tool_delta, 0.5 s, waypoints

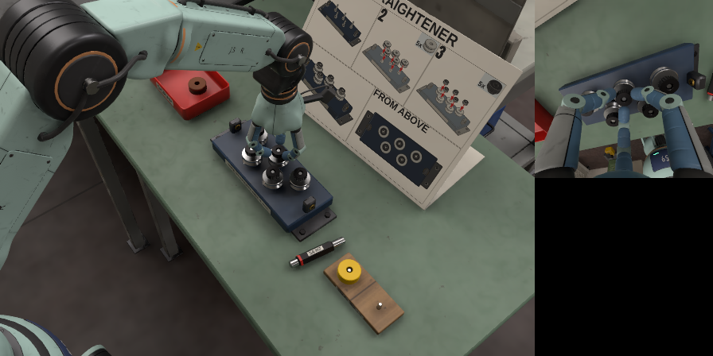R 15 797 620, 0 100 0, -21 0 -98, 26, tips 0 -21 146, 18 10 146, -18 10 146. Base. Camera 876, 0 82 57, 100 1 0

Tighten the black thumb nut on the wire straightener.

R500500500500500409481t500507498i493497497m509495496 B500500500
